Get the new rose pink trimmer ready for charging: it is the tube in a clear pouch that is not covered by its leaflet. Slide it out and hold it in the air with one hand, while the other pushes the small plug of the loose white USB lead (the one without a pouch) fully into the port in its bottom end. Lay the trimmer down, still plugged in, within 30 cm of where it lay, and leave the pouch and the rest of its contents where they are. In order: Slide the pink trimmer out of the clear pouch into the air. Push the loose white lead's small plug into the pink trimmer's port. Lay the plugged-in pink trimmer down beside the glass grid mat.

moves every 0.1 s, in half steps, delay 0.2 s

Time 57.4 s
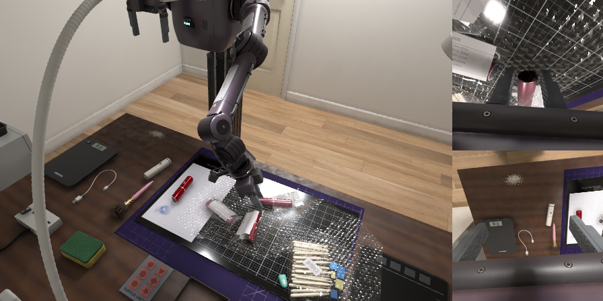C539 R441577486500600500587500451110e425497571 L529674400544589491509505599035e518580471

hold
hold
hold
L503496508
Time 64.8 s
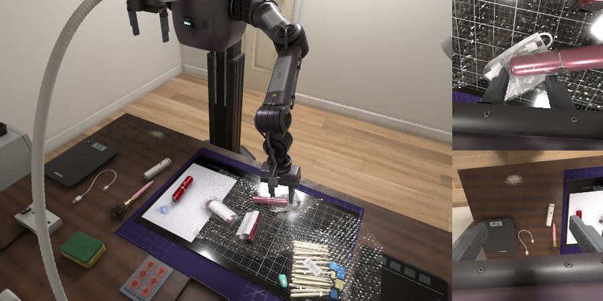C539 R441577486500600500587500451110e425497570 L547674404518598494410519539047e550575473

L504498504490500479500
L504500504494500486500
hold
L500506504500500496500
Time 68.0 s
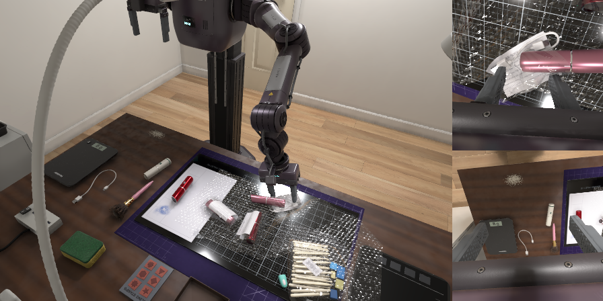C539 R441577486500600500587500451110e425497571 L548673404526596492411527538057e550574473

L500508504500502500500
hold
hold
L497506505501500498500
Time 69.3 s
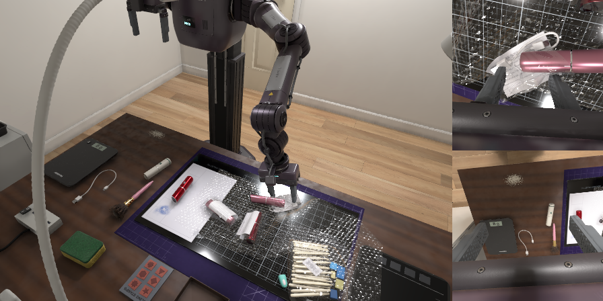C539 R441577486500600500587500451110e425497571 L548672404525596492412526538057e551574473

L497472505500502500500
L491464504502510505500
L487464504506518510500
L487472504506518510500
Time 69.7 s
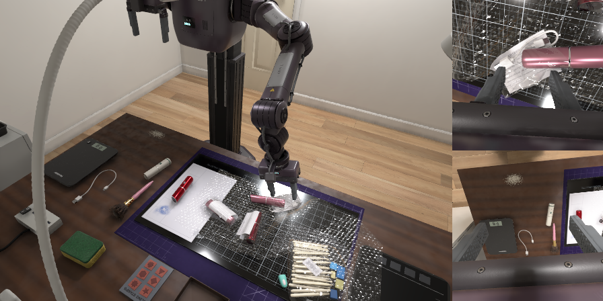C539 R441577486500600500587500451110e425497571 L547669404525597492412526540058e552572474

L490480502504512506500
L494490504503506504500
hold
hold
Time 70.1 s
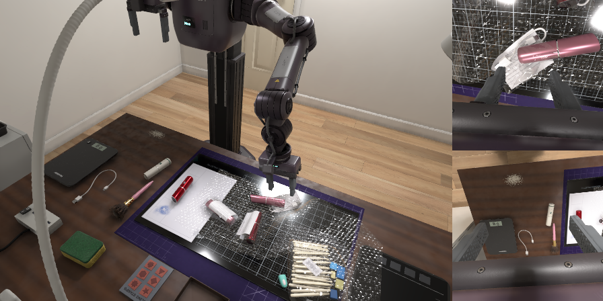C539 R441577486500600500587500451110e425497571 L545664404518598493416519551058e555569474

hold
L501506503498504499494
L504514502498508499500
L504522502499510497500
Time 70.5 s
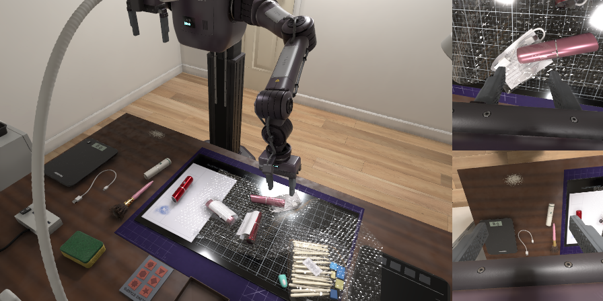C539 R441577486500600500587500451110e425497571 L545664404518598493417519552058e555569474

L504528502497508496500
L501528503
L500522504496502498500
L500516504
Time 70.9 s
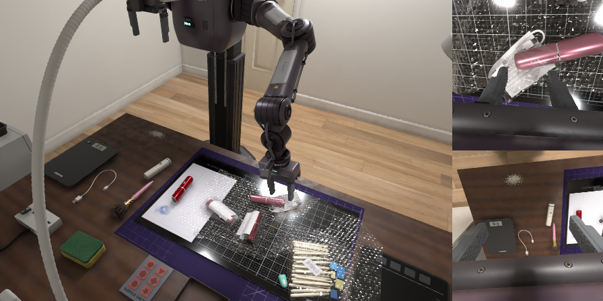C539 R441577486500600500587500451110e425497571 L546670403519598491420521556052e554572474

L500512504499500497500
L498510504499500497500
L498508504
hold
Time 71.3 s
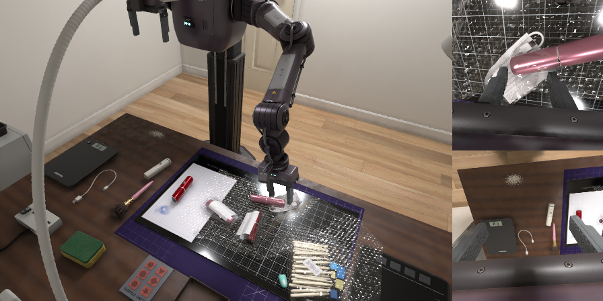C539 R441577486500600500587500451110e425497571 L546673404521597489421523556051e554573474

L501508503
hold
hold
L493510510499500497490
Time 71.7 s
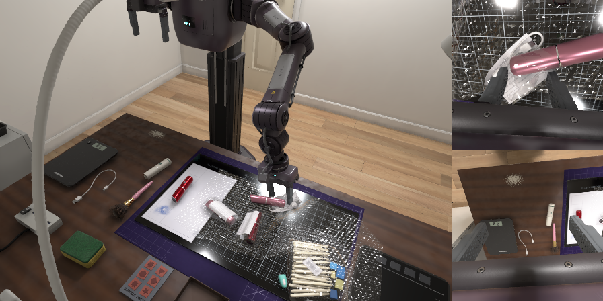C539 R441577486500600500587500451110e425497570 L546673404520597489421523556051e553573474

L486512515499500497490
L489512513500500500490
L496512507501500498490
L500510504499500497490
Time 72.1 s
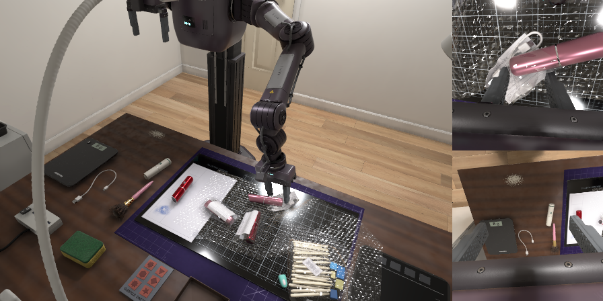C539 R441577486500600500587500451110e425497570 L543674405520597489421523556041e554573474

L503508504
hold
hold
hold
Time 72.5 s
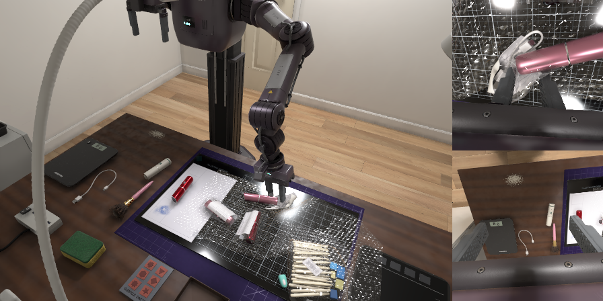C539 R441577486500600500587500451110e425497570 L543674405520597489421523556031e554573474

hold
hold
hold
hold
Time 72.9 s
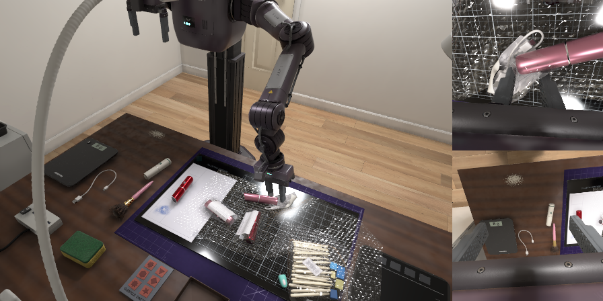C539 R441577486500600500587500451110e425497570 L543674405520597489421523556031e554573474

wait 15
L506508501499500497531
L513504497
L519502494498500495500
L519502494
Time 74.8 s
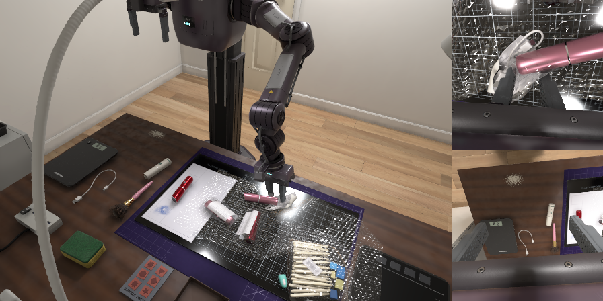C539 R441577486500600500587500451110e425497570 L543674405520597489421523556031e554573474

L513502496
hold
L503508504
hold
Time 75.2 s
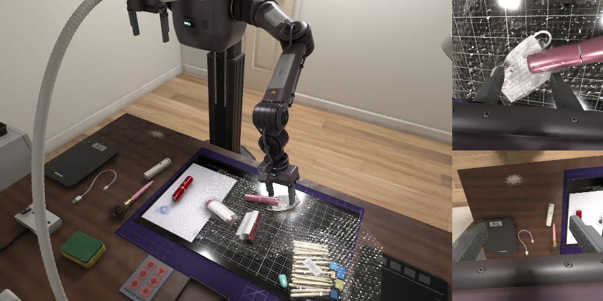C539 R441577486500600500587500451110e425497570 L546673403521597488421524556062e553573474

hold
hold
hold
L503502504
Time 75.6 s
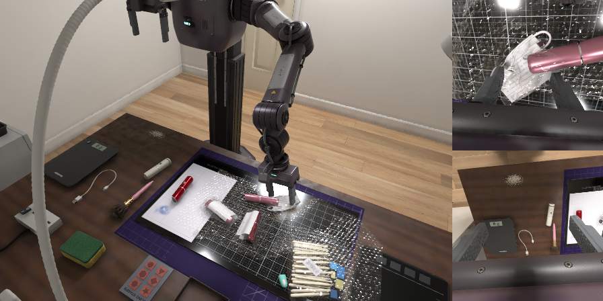C539 R441577486500600500587500451110e425497571 L546673403521597488421524556061e553573474

L503494504
L503480504
L500464504499502497500
L486456506503514495500
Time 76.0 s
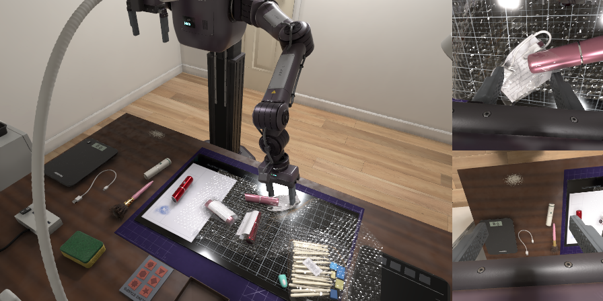C539 R441577485500600500587500451110e425497571 L546672403522597488421525556062e554572474

L477460506505528489500
L469474504507538486500e466480487
L464488504509542487500e462488486
L464494504512542486500
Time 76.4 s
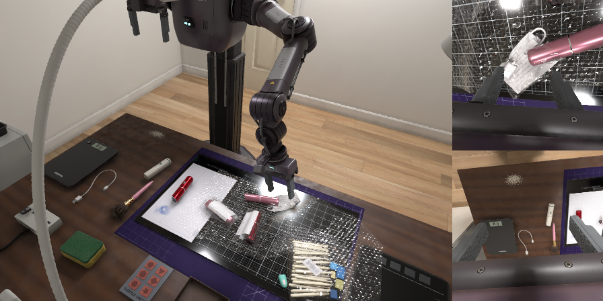C539 R441577486500600500587500451110e425497571 L544665403525596488429526565062e554569474

L466494505513542484500
L463494506512544486500
L465498507512544486500
L465500507513542484500
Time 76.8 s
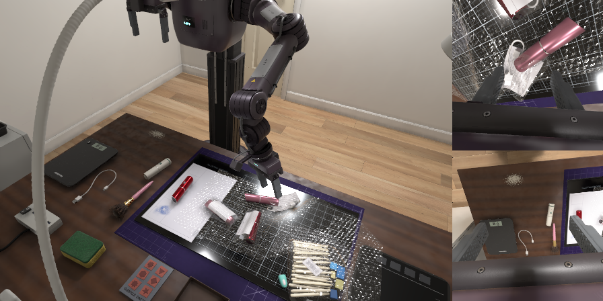C539 R441577486500600500587500451110e425497571 L536663403531594487457526586062e547566472

L464500504513542482500
L463504506515542483500
L466506505516538486500
L473504504513532488500
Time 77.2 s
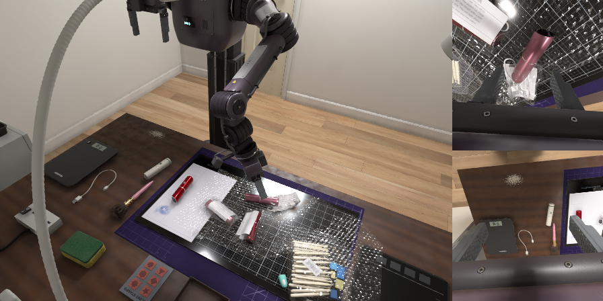C539 R441577486500600500587500451110e425497571 L528663404538591485491520598062e538566470

L481502506509524491500
L491500504
L496498503501502498500
hold
